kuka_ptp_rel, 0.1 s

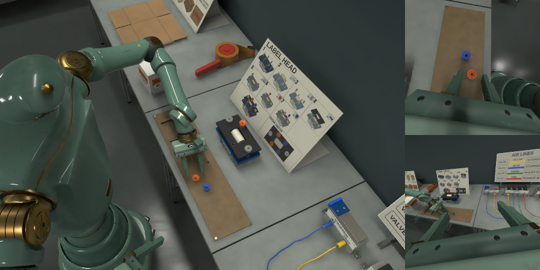R joints 13 69 33 125 -96 83 -37, 416 -321 1262, 64 65 -41, 73 -68 6, 110. L joints 70 50 -89 117 -127 54 -17, 426 99 906, 19 -52 -83, -94 -33 -1, 42. Torso joints 356. Base. Camera 473 -530 2000, -2 58 -81, 100 3 0

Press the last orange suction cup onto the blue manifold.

L: PTP_REL {A1 -0.86, A2 -0.76, A3 -0.18, A4 -1.07, A5 -0.59, A6 -0.71, A7 0.11}
